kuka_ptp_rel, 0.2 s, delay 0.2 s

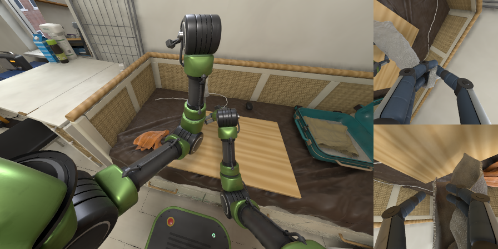R joints -23 25 114 -18 -82 -115, 647 23 203, 43 51 -74, -81 58 -7, 40, tips 0 -29 145, 12 28 146, -12 28 147. L joints -23 60 119 -44 -94 -167, 642 129 540, 71 14 -69, 59 41 69, 0, tips 0 4 145, 12 -4 147, -12 -5 147. Torso joints 237. Base. Head 14 48. Camera 110 19 719, 65 16 -74, 24 -97 0

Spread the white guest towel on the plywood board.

R: GRIP(39.7)
